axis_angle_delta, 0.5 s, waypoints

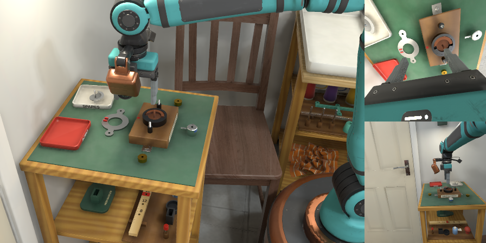R 724 5 937, 0 0 -100, -99 14 0, 85. Camera 592 865 1523, 1 -79 -61, -100 -4 3

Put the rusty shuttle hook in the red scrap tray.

position: -5.0 0.6 -1.0; rotation: 0.10 0.93 -0.37 0.1
